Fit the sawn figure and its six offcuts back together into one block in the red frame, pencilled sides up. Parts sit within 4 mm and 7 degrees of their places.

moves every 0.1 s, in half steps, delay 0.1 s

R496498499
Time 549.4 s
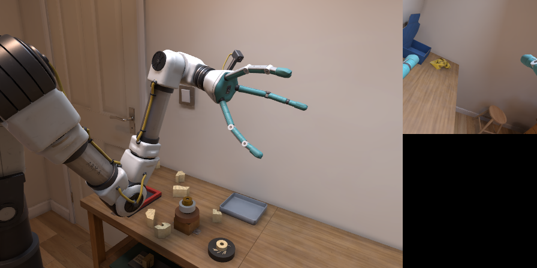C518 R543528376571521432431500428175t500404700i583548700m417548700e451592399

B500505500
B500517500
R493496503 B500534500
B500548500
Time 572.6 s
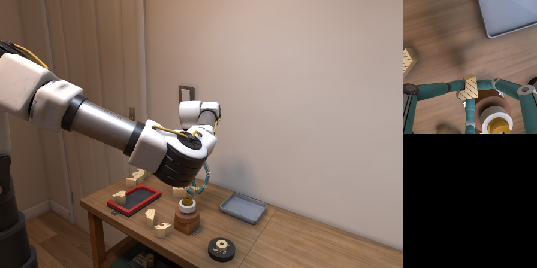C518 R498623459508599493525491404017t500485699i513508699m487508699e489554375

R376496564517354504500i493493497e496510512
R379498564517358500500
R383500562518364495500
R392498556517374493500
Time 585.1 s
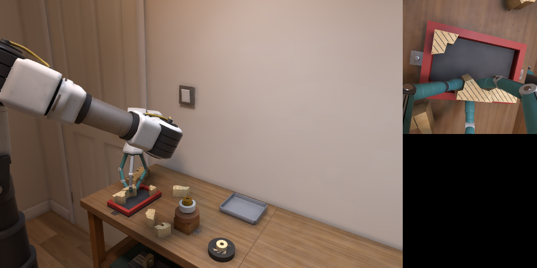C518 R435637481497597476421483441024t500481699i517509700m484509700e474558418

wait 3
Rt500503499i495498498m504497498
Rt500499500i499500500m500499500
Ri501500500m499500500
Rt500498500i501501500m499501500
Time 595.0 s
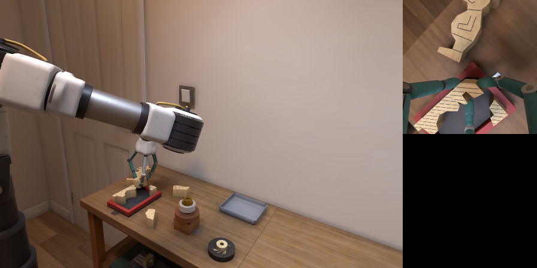C518 R443633490482598511594521472032t500476699i519510699m480511699e488547400

R496522499
R494518501
R496512502
R496508502
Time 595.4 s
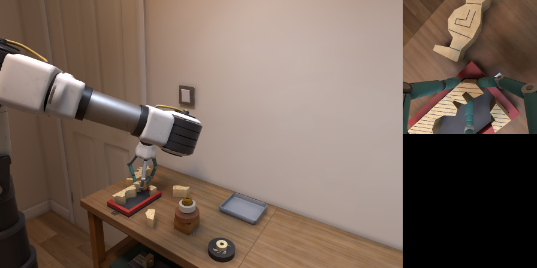C518 R443637490482598511594521472032t500476699i519510699m480511699e487548400

R497504500
hold
hold
hold
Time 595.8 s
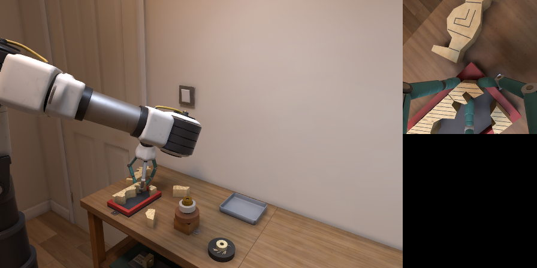C518 R442638490482598511594521472032t500476699i519510699m480511699e487549401

Rt500506499i496497499m506495498
Rt500502500i499499500m502498500
Rt500499500i501500500m499500500
Rt500499500i501501500m499501500
Rt500498500i502501500m499501500
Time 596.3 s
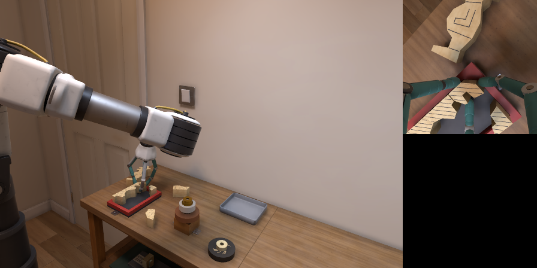C518 R442638490482598511594521472035t500475699i520511700m479512700e487549401

Rt500497500i502501500m498501500
Ri502501500
Rt500499500i503502500m498501500
hold
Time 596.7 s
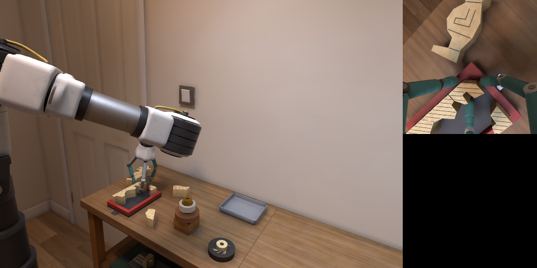C518 R442638490482598511594521472040t500472700i522512700m477513700e487549401

hold
Rm499501500
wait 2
R497490500
R497480500
R497464498
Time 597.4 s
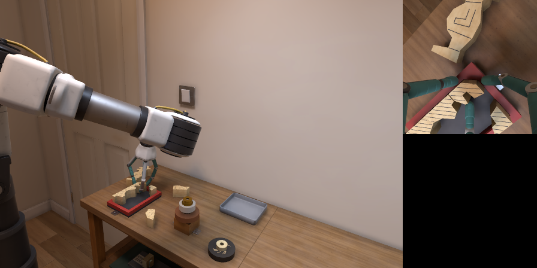C518 R442638490482598511594521472043t500472700i524514700m475514700e487549401

R499452492501502498500t500497500i502502500m498501500
R505446472503506495500t500496500i503502500
R514450446504512491500t500497500
R525464410508520486500
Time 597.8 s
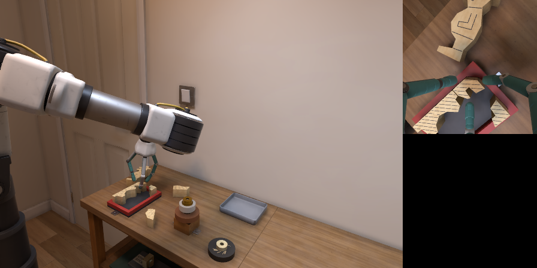C518 R443632489483598512593520471047t500470700i526515700m474515700e488546399

R533476381508528481500
R541488355512532479500
R543494342513536478500
R545498336516536477500
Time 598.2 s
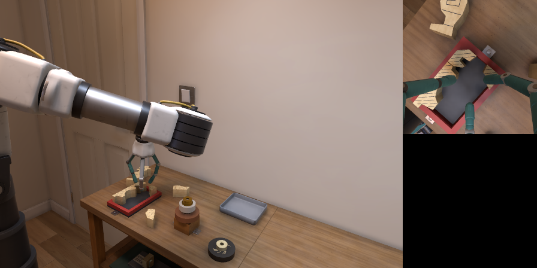C518 R448628474493598518591514460049t500469700i527516700m474515700e493542383

R541498341518536478500
R536502356517532480500
R529506379514528483500
R520510413510520490500
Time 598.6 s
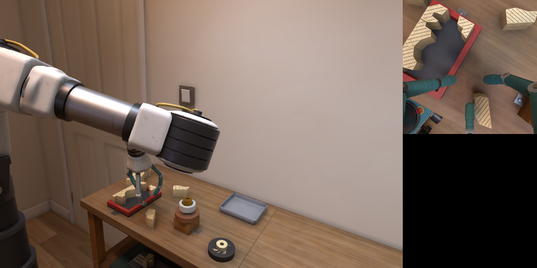C518 R457628451508596527583509445049t500469700i527516700m474515700e494538357

R513510448
R507506473502506497500
hold
hold
